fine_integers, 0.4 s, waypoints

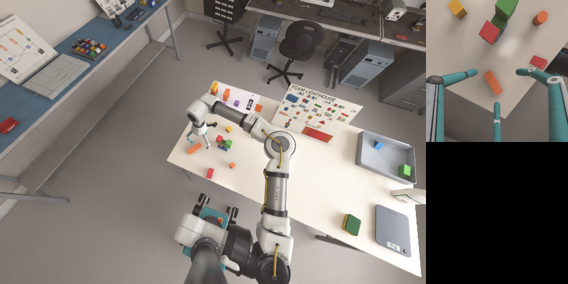R 467 233 149, 0 0 -100, -100 0 0, 97, tips 0 -55 200, 47 27 200, -47 27 199. Camera 132 21 987, 38 16 -91, 38 -93 0
46656,23271,14918,22173,-22200,34,9703,0,-5548,19987,4728,2722,19977,-4732,2746,19949

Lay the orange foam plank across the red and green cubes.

45044,27069,11425,26943,-16039,23,9761,0,-5571,19987,4764,2732,19977,-4768,2757,19949
